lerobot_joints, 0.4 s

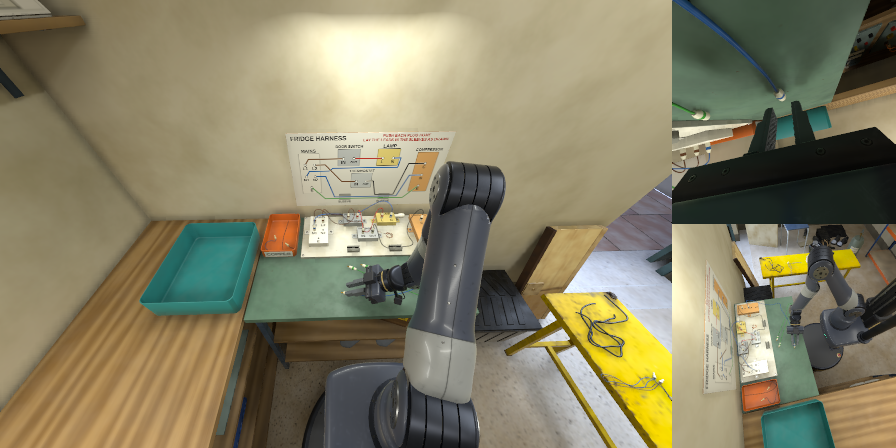R joints 13 53 113 75 58 17, 401 106 35, 10 81 -57, -99 13 0, 22. Torso joints 480. Base. Head 0 45. Camera 22 153 728, 71 0 -71, 0 -100 0
{"j1.pos": 13.4, "j2.pos": 53.3, "j3.pos": 112.6, "j4.pos": 74.6, "j5.pos": 57.8, "j6.pos": 16.6, "grip.pos": 20, "t1.pos": 479.9, "forward.pos": 0.0, "left.pos": 0.0, "turn_left.pos": 0.0, "pan.pos": 0.0, "tilt.pos": 45.0}

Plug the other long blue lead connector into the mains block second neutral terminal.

{"j1.pos": 12.8, "j2.pos": 57.1, "j3.pos": 111.6, "j4.pos": 76.7, "j5.pos": 56.9, "j6.pos": 13.4, "grip.pos": 20, "t1.pos": 480.0, "forward.pos": 0.0, "left.pos": 0.1, "turn_left.pos": 0.0, "pan.pos": -0.2, "tilt.pos": 45.0}
